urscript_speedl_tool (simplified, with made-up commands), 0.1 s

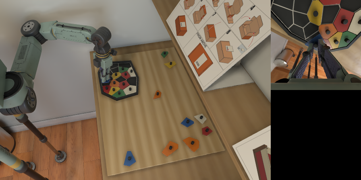R -167 787 684, -7 99 -8, 72 0 -70, 12. Base. Camera 859, 0 80 61, 100 0 0

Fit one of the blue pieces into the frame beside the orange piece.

speedl(in_tool([0.001, -0.002, 0.052, 0.00, 0.00, 0.00]), a=5)
rq_move(238)
set_base([0.000, 0.000, 0.00])
